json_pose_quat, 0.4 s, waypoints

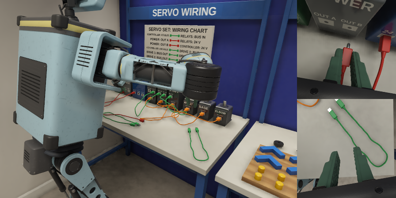R 397 -401 221, 31 5 -95, 14 -99 -1, 25. L 654 347 64, 57 1 -82, 2 -100 0, 15. Base. Camera -427 -811 566, 72 60 -34, 64 -77 2
{"right": {"position": [0.397, -0.401, 0.221], "rotation": [0.014, -0.985, -0.068, -0.158], "gripper": 0.025}, "left": {"position": [0.654, 0.347, 0.064], "rotation": [0.003, -0.954, -0.008, -0.299], "gripper": 0.015}, "base": [0.000, 0.000, 0.000]}

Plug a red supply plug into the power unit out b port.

{"left": {"position": [0.655, 0.346, 0.063], "rotation": [0.003, -0.954, -0.006, -0.299], "gripper": 0.000}}
